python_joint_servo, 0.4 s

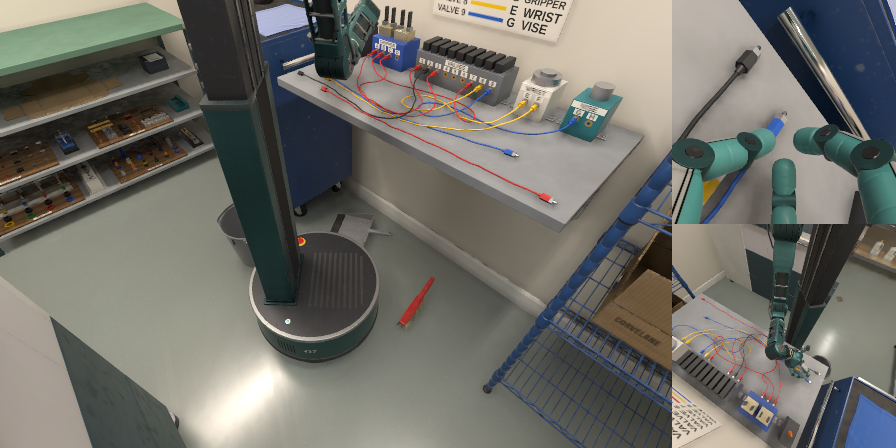R joints -72 11 95 46 -112 7, 50 440 931, -45 66 -61, 55 74 40, 17, tips 0 -16 152, 15 9 152, -14 8 152. Torso joints 759. Base. Camera 162 -794 1391, -5 69 -72, 100 4 -3
arm.servo_j([-1.254, 0.183, 1.651, 0.804, -1.949, 0.115])
arm.gripper.move(0.017)
arm.move_thumb(0.000, -0.016, 0.152)
arm.move_index(0.015, 0.009, 0.152)
arm.move_middle(-0.014, 0.008, 0.152)
torso.move(0.759)
base.move(0.000, 0.000, 0.000)

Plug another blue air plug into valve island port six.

arm.servo_j([-1.310, 0.233, 1.494, 0.779, -1.832, 0.079])
arm.gripper.move(0.026)
arm.move_thumb(0.000, -0.021, 0.152)
arm.move_index(0.019, 0.011, 0.152)
arm.move_middle(-0.018, 0.011, 0.152)
